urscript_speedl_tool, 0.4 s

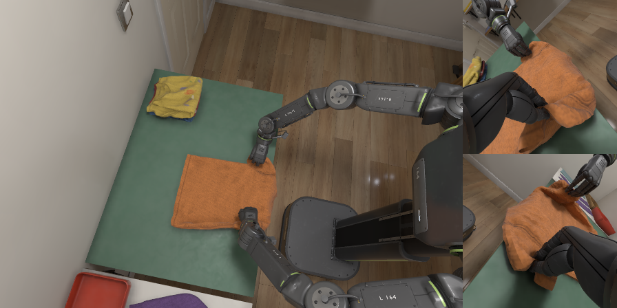R 198 1139 403, 0 100 0, -28 0 -96, 0, tips 13 31 106, 18 42 106, 6 42 106, -10 38 102, -23 40 92. L 144 1083 145, -1 100 -10, -11 -10 -99, 0, tips 11 -30 106, 18 -41 105, 2 -40 106, -11 -38 102, -24 -40 91. Base. Camera 1155, 6 93 36, 100 -7 0

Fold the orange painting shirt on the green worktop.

speedl(in_tool([0.000, 0.000, 0.000, 0.00, 0.00, 0.00]), a=5) # right
rq_move(255) # right
set_thumb([0.000, 0.000, 0.000]) # right
set_index([0.000, 0.000, 0.000]) # right
set_middle([0.000, 0.000, 0.000]) # right
set_ring([0.000, 0.000, 0.000]) # right
set_little([0.000, 0.000, 0.000]) # right
speedl(in_tool([0.004, -0.081, 0.033, -0.12, 0.00, 0.00]), a=5) # left
rq_move(254) # left
set_thumb([0.000, 0.000, 0.000]) # left
set_index([0.000, 0.000, 0.000]) # left
set_middle([0.000, 0.000, 0.000]) # left
set_ring([0.000, 0.000, 0.000]) # left
set_little([0.000, 0.000, 0.000]) # left
set_base([0.000, 0.000, 0.000])
